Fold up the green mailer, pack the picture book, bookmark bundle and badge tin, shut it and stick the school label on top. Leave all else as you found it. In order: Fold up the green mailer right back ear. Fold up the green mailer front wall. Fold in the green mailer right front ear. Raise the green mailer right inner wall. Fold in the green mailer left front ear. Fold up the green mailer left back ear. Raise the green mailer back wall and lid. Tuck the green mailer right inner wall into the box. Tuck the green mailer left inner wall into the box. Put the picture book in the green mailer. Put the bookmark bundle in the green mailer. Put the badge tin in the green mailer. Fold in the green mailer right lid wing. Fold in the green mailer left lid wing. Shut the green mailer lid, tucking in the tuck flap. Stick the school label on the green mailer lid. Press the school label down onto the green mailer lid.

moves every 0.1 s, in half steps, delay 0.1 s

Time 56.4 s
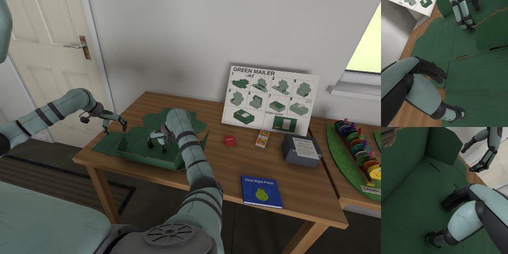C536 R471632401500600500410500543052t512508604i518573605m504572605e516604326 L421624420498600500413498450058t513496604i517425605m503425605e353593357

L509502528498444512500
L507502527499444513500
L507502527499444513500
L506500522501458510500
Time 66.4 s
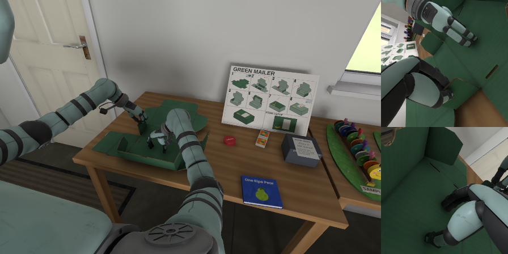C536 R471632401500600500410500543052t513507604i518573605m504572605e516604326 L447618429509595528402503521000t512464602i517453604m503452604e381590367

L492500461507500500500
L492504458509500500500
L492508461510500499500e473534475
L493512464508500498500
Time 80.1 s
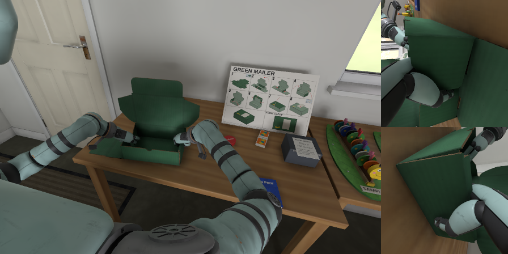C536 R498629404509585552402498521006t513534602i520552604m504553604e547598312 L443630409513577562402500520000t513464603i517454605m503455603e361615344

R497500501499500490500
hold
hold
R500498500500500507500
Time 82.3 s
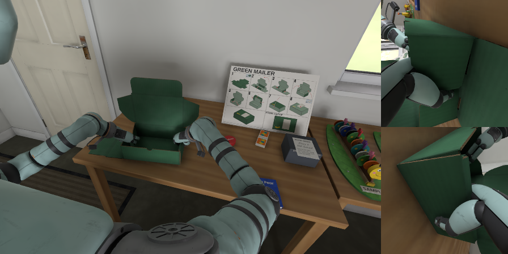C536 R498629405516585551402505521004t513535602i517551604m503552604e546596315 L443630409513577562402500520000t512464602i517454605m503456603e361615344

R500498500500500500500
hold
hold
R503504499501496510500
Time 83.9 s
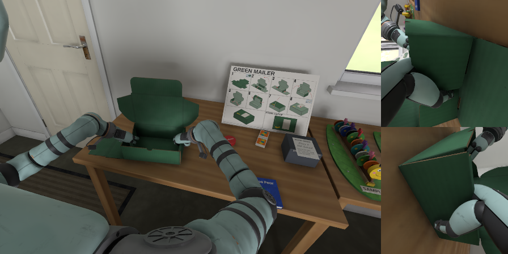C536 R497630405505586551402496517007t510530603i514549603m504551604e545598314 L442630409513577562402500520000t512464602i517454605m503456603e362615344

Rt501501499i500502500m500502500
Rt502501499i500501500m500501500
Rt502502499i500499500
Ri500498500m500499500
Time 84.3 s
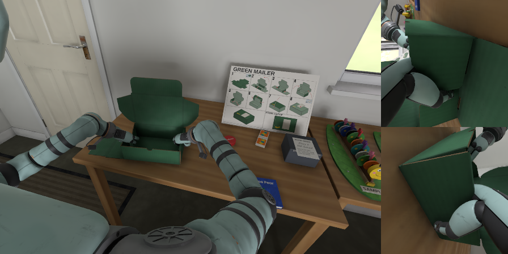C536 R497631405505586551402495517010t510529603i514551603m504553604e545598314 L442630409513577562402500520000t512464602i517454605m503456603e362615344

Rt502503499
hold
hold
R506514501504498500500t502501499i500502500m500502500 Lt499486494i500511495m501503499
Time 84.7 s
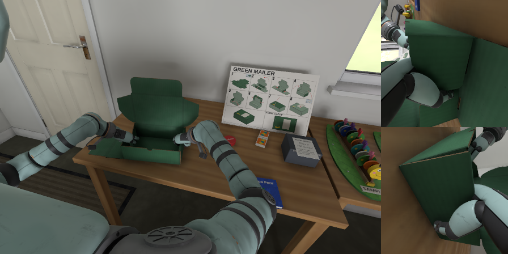C536 R497631405505586551402495517009t511529603i514549603m504552604e545598314 L442630409513577562402500520000t512464602i517454605m503456603e362615344

R504502500502498501500 Lt499500500i500501500m500501500
R502490501501498503500t502493501i500506501m500506501 Lt500501500i500499500m500499500
R499472502498498503500t501492502i502505501m500504501 L500500500500500500500
R497440501488494505500t500488502i502510501m500507501
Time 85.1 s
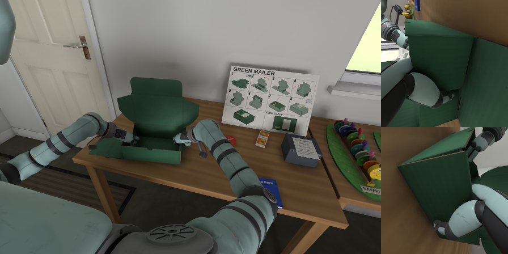C536 R498630405505587549402496517012t513528602i514552604m504555604e545597315 L443630409513577562402500520000t512466603i517452605m503455604e361615344

R498416499478492506500t500494501i503505501m500503501
R499420495471494506500t500492501i502508501m500507501 L495490497498496499500t500507500i500494500m499493500
R492434491467496506500t500497500i501503500m500502500 L494482499493490500500t500506501i500495500m500495501
R473454494466502503500t500493500i501507500m500507500 L490466501485484503500t500512501i500490500m500490501e510486519
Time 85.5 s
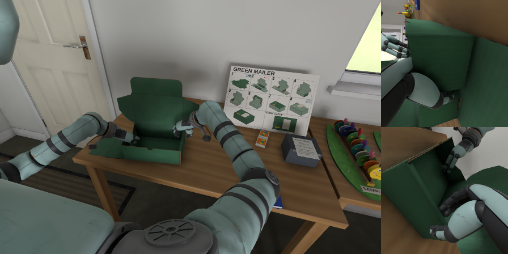C536 R497615405500593536401494514030t513518604i517560605m504561605e546586321 L443630409512578562402501518003t512467603i517451605m502453604e361615344

R451474497467510502500t500499500i500501500m500501500 L488452505477482503500t501505501i500496500m501496501
R429492503469516501500t500494500i500506500m500506500 L491444504473486503500t501509501i500493501m501492501
R415510507472520500500t500498500i500502500m500502500 L495442504468492503500t501503500i500498500m501497500
R428530505479516500500t500492500i500508500m500507500 L495442504466496503500t500508500i500493500m500492500
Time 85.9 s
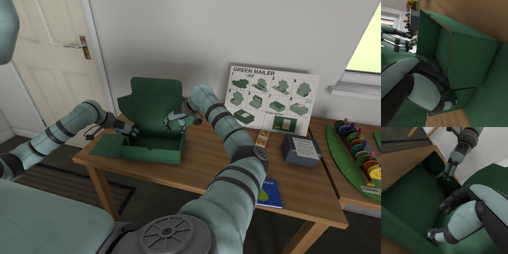C536 R487609404499599511402497521039t513514604i517565605m504565605e538578331 L440621410504587549400500507021t512477604i517443605m503445605e362608351

R453548501488510500500t500492500i500508500m500507500 L491446500465494501500t500502500i501499500m500498500
R478566499495506501500 L477456496468482500500t500507500i501494500m500494500
R493578496i500503500 L463466493473468499500t500503500i500497500m500497500
R499572497 L449478489476458498500t500508500i500492500m500492500e464484495
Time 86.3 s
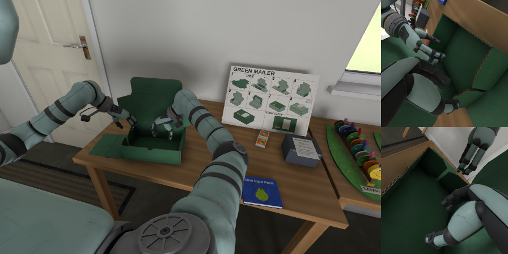C536 R476620405500600499405500530056t513505604i517574605m504573605e529581334 L437610410500597526400500499032t513482604i518438605m503439605e362596359

R499558497 L438484488478450499500t500502500i500498500m500498500e455488486
R502540497 L434490487479448500500t500507500i500494500m500494500
R502524497 L435490488482448499500t500502500i500498500m500498500
R503524495 L434496495486448501500t500508500i500493500m500493500
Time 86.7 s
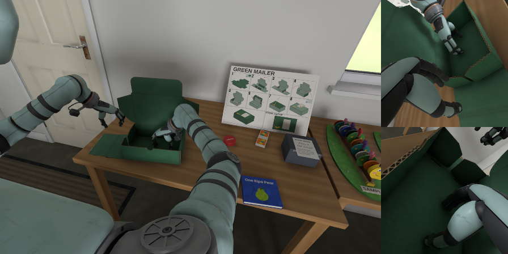C536 R476632405499600500405499530058t513504604i517575605m504573605e526587333 L424607407496600508407499463043t512488604i518432605m503433605e351592356

Rm500502501 L433504501489446503500t500511500i500489500m500489500
Ri501500500 L432512507494446506500t500516500i500484500m500484500
Rt502501501m501503501 L431516509498446508500t500516499m500484500e461490475
Rt502502501 L435522509501446510500i500492498e470496476
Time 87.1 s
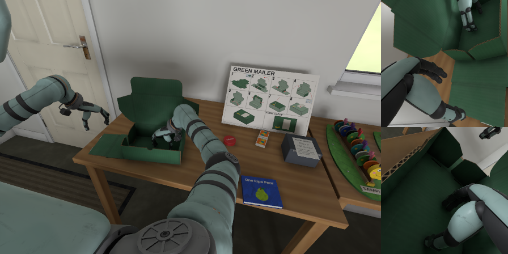C536 R475632405499600500405499530058t512503604i517574605m503573605e526587333 L408607406493600498429494429067t512500605i518419606m503421605e339588351

L441532510504450509500
L458556506504456509500
L478576499502464508500
L494552499501480505500
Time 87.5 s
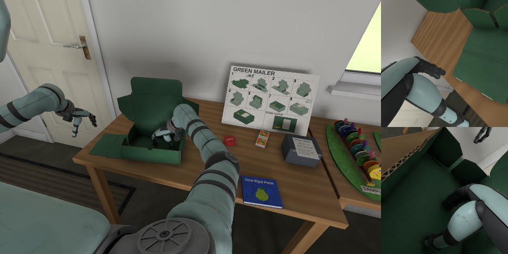C536 R475632405500600500405500531059t512503604i517574605m504575605e526587333 L395616407488599496462492408081t512510603i518414605m503411605e334589345

Rt502503501i501501501m500501502
hold
hold
Ri501501500 L502498501
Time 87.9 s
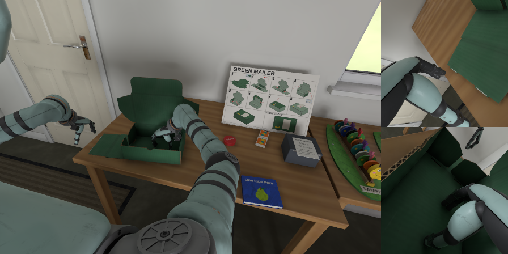C536 R475632405499600500405499530059t512503605i518574606m504575605e526587333 L394623407486599496470492405081t512511603i518414605m503411605e334592344

Rt501508500i500496500m500497500
Rt501514500i500492500m500495500 L502508501
Rt501517499i500490499m500494499 L502528501
L503538499
Rt502518499m500495500 L503534499
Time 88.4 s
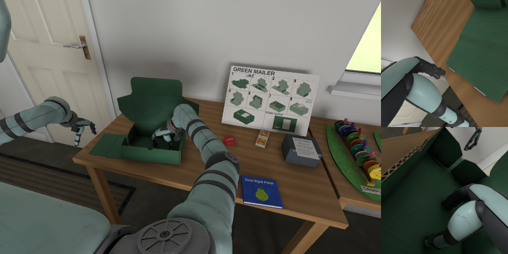C536 R475632405500600500405500530056t512504605i517573605m504572605e526587333 L394627407486599496470492405081t512511603i518415605m503411605e335594342

R504524498t502514499i500492500m500500501 L502526501
Rt501510500i500495501m500502501 L502520501
Rt501507500i500497500 L504512500
Rt501504500i500498500m500504500 L507504500
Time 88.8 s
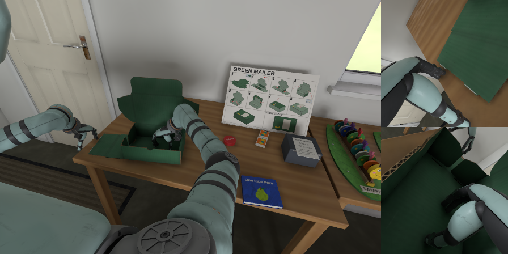C536 R476632405500600500405500530052t512506604i518573605m504569605e526587333 L394632407486599496470492405081t512511603i518414605m503411605e335596341

Rt501502500i500499500 L509504500i500495498
Rt501501500 L512502500m502499500
Ri500500501m500503501 L512500500i500494498
Rt501501501 L509496500497500498500i502493498
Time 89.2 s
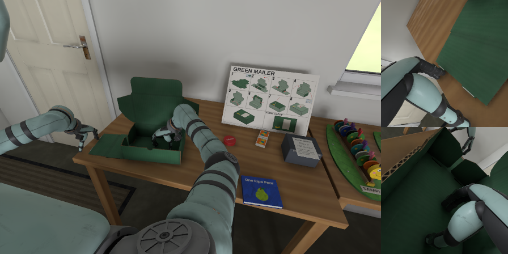C536 R475632405500600500405500530054t512506604i517572605m504571604e525587333 L395633406486599497470493405081t512511603i516414605m502411605e336597341

Rt501501501 L509490500495500493500m502500501
Rt501500501i500502500 L508482502493500484500i503493498
Rm500502500 L509474500492498477500i504493497m500501500
L512468500491498472500i504492497
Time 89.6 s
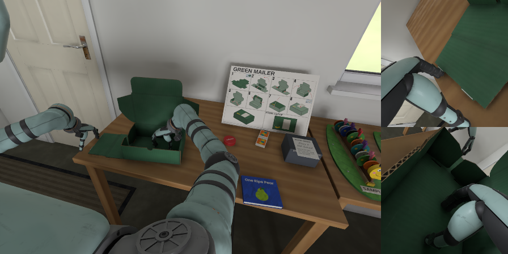C536 R475632405499600500405499530054t512505604i517571606m504572605e526587333 L396631406492599493471491405081t512511603i514413605m504410605e336596342

L516466500490500469500
L518464501491500472500i504498500e498502496
L521464500492500477500i501503502
R504524498500500500500 L526466499493498480500i499505502
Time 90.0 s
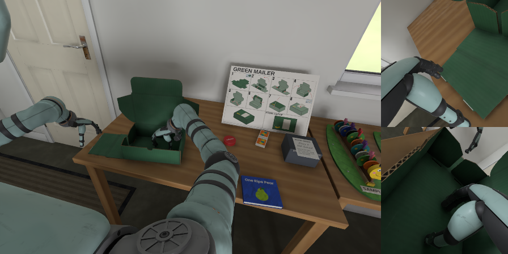C536 R475632405500600500405500530054t512506605i517572605m504573605e525587334 L399624406513598487471491405081t512511603i518406602m504411605e334595341

L532468497496498484500
L536474498497500489500
L536480498496500491500
L532486500496498491500
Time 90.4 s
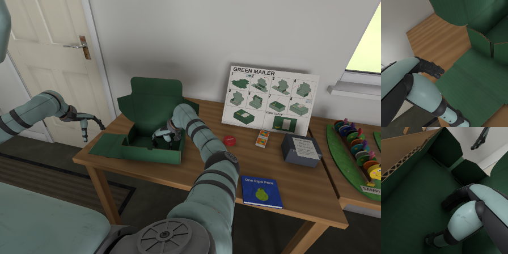C536 R475632405500600500405500530054t512506605i518572605m504573605e525587334 L406617405525595484470492405081t512511603i518411604m504411605e335595343

L521494500498500492500
L504498500499500495500
L483506502500500493500
L460514505503500490500
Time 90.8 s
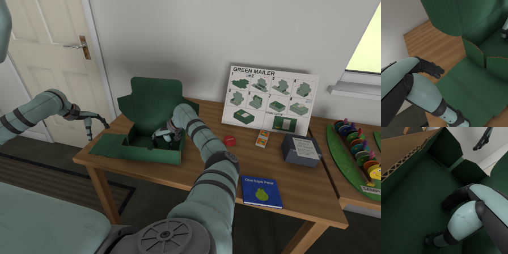C536 R475632405500600500405500530054t512506605i518572605m504573605e525587334 L410615405531593482470491405081t512511603i518411604m504411605e337595344

L446524506503498490500
L443530507503498490500e480524454
L451542504503500490500e491534456
L466558503502500488500
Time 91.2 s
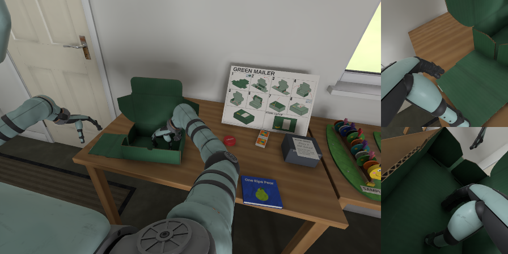C536 R475632405500600500405500530054t512505605i518572605m504573605e525587334 L398621406539591485470497405081t512511603i518411604m504411605e331601332

R506524497 L480552502503500490500
L493524500502500497500
hold
hold
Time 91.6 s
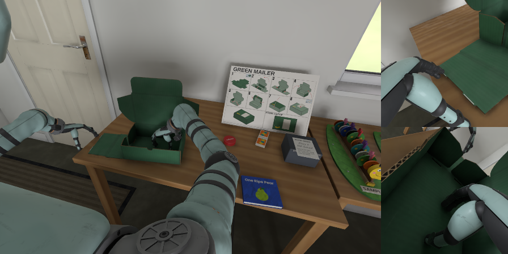C536 R475632405500600500405500530054t512506605i517572605m504573605e526587334 L394630406545588486470500405081t512511603i518411604m504411605e332606328

hold
hold
L503498502
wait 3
L503500502502500513500
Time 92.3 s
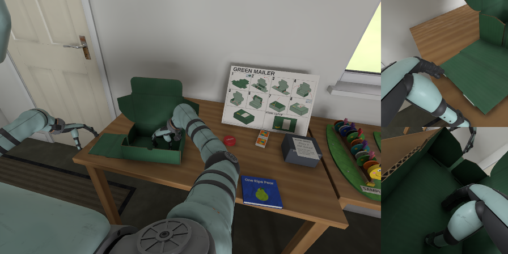C536 R475632405500600500405500530054t512506605i518572605m504573605e526587334 L395629406544588486470500405081t512511603i518411604m504411605e332605328

L504500500505502528500
L504498500504502532500
L504498500504502532500
L504500500506502533500
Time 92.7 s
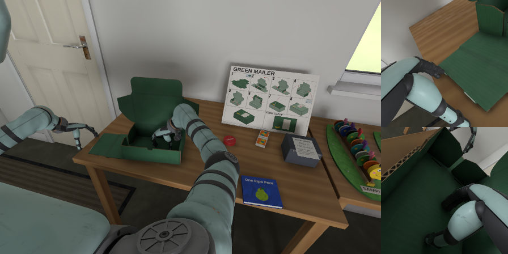C536 R475632405500600500405500530054t512506605i518572605m504573605e526587334 L394630407529595488470498405081t512511603i518411604m504411605e332602331

L504500500506500533500
L504500500504502532500
L504502500504502532500
L503502502506502529500
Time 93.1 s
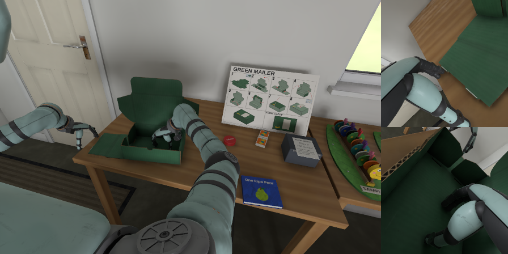C536 R475632405500600500405500530054t512506605i518572605m504573605e526587334 L394630407501600493470493405081t512511603i518411604m504411605e334598338

L503504502505502524500
L504508500503500515500
L504512500500500507500
L507508500
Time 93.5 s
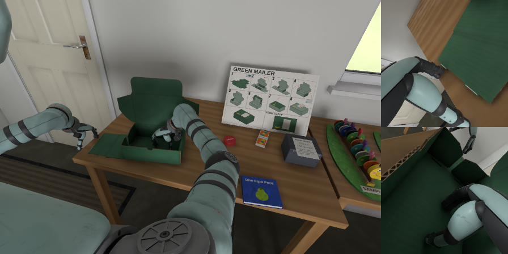C536 R475632405500600500405500530054t512506605i518572605m504573605e526587334 L394632407486599496470492405081t512511603i518411604m504411605e336598341

L510502499
L514502499
L514500499
L512498500497500498500i502499500m500499501
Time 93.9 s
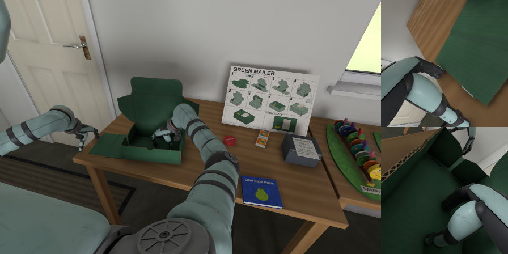C536 R475632405500600500405500530054t512506605i517572605m504573605e526587334 L395632407486599496470492405081t512511603i516412604m503411605e337599341

L512494500496500495500
L510486499495500488500e499504497
L510478499493502480500i506497499
L512472500492502474500
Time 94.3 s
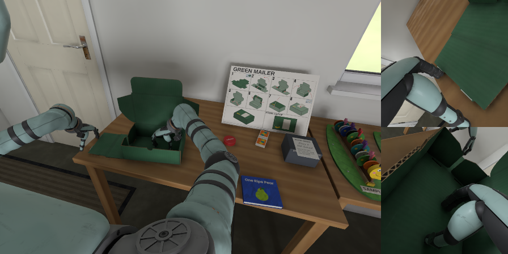C536 R475632405500600500405500530054t512506605i517572605m504573605e526587334 L396631407490599494472492404081t512511603i513413605m503410606e337599342

L514468499490500469500i508497499
L519468499490500469500i509496499
L524466498491500472500i510496499
L532468496491502476500i510495499
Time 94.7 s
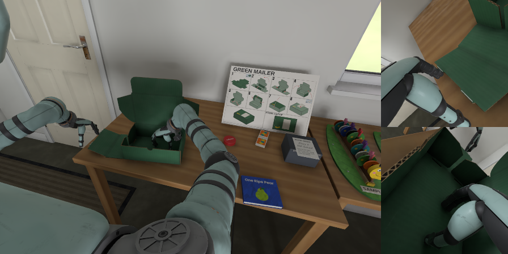C536 R475632405500600500405500530054t512505605i517572605m504573605e526587333 L398625407510599489472492404081t512511603i513413605m503410606e335598340

L537470496493502480500i510495498
L538472499495502485500i506495498
L538476499495502488500
L536484498496500491500
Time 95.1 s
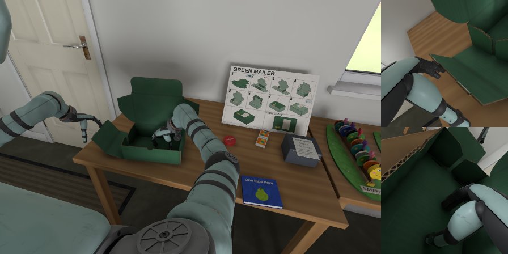C536 R475632405500600500405500530054t512506605i517573605m504573605e526587334 L405618406525596484471492405081t512511603i523410604m503410606e336597342

L529490498498500492500i501500500
L512496500497500494500i500501500
L495500501499500495500i499501500
L473510503502500492500i498501500e488518472
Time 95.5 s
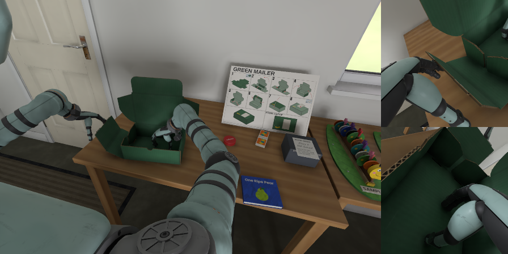C536 R475632405500600500405500530054t512506605i517572605m504573605e526587334 L411616405531593482471491405081t512511603i523409603m503410606e338597344

L453520505503500490500i497501500e480524459
L446528506503500490500i497501500e479522456
L448534507503500490500i497501500e484522456
L459548504504500489500i497501500e494532455
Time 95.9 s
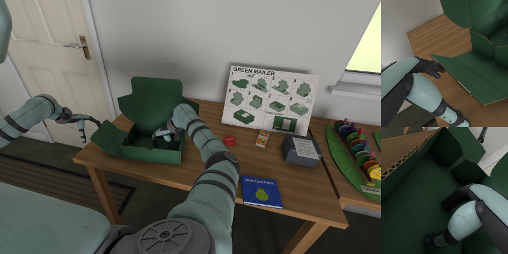C536 R475632405500600500405500530054t512506605i517572605m504573605e526587333 L400621406538591484470496405081t512511603i520411603m503410606e333602334

L470556504502500488500i498501501e503540458
L485538503502500492500i499500501
hold
hold
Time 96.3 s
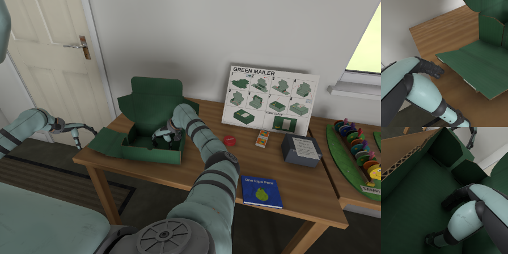C536 R475632405500600500405500530054t512506605i517572605m504573605e526587334 L395629407545588486470500405081t512511603i517411604m503410606e334608328

hold
L537508496501500494500i501500500
L568516493502500488500
L575514494504500489500
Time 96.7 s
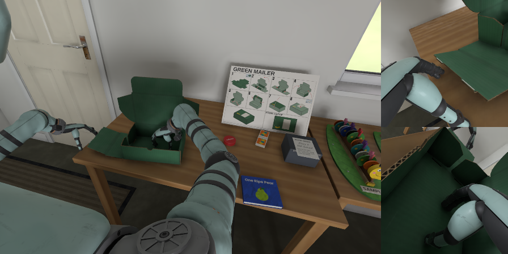C536 R475632405500600500405500530054t512506605i517572605m504573605e526587334 L400631406548587487470502405081t512511603i518412604m503410606e338612328

L566506494506500494500
L542498494512498495500
L523490497524494495500i500498499
L516486496531490495500e524538458
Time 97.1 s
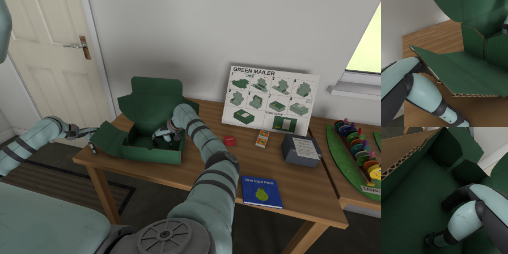C536 R475632405500600500405500530054t512506605i518572605m504573605e526587334 L411632405552585492471509405081t512511603i518412605m503410606e342616327

L519482495532488496500e533544454
L525480496531484499500
L529476498525480500500
L532470500515470506500i500496498
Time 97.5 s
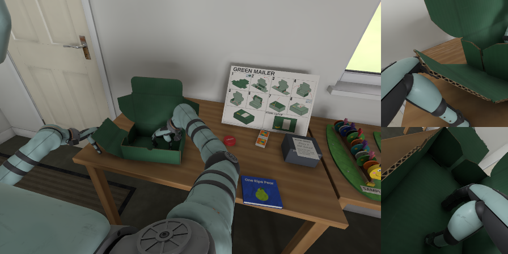C536 R475632405500600500405500530054t512506605i517572605m504573605e526587334 L415628405554582517480532407081t512511603i518414605m503410606e349624318

L532464504506460513500i500495498
L528462504505458519500i501494498
L522464501508460523500i501494498
L528468500507468527500i501497499e578506517
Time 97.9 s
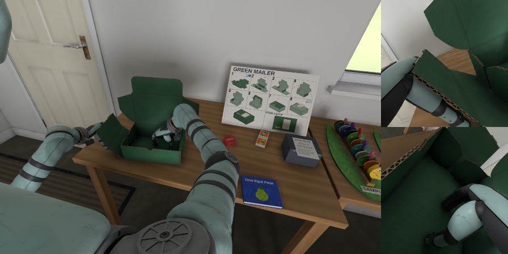C536 R475632405500600500405500530054t512506605i517572605m504573605e526587334 L420621406540584536502539408081t512511603i517412605m503410606e368632317

L535470499508478530500t501500500i500501500e547494534
R504524498 L541472500511490529500e528488539
L543476501512500528500t501499501i500502501m500501500e514486540
L546484501511514520500m500502500e491484536
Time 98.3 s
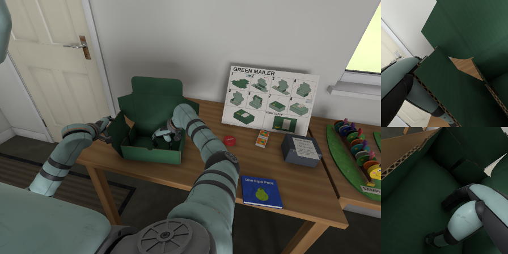C536 R475632405500600500405500530054t512506605i517572605m504573605e525587334 L426614406515586548509547412081t513511603i518411604m503410606e379632322

L543490501511524513500t500498501
L525494500508518507500
L509500500t501498501
hold
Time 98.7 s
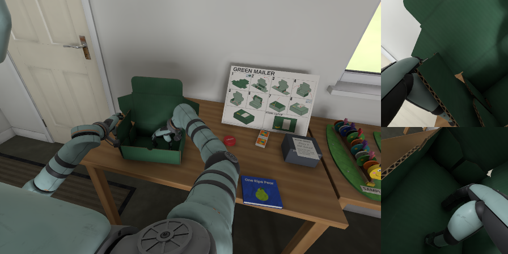C536 R475632405500600500405500530054t512506605i517572605m504573605e525587334 L434612406511584553493554416081t512509604i518412604m503411606e377629328

hold
L520500502501522505500i500501500m500501499
L537498503502542513500t501494502i500503501m500501500
L533500503499552511500t501481503i500512503m500506500
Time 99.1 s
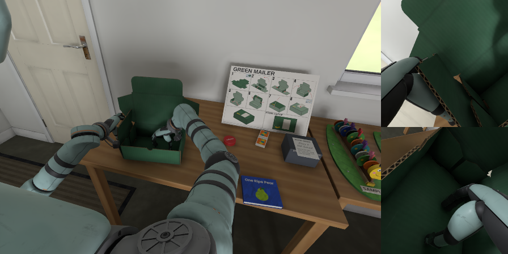C536 R475632405500600500405500530054t512506605i517572605m504573605e525587334 L436612406514584553486555418081t512508604i518412605m503412606e374628329

L522504501493558505500t500476503i500516503m500508501e419448548
L517506503490558506500t502468500i500522503m500511500
L515506502489556507500t504466496i500523501m500511500
L517508503488556509500t505471494i500519499m500509499
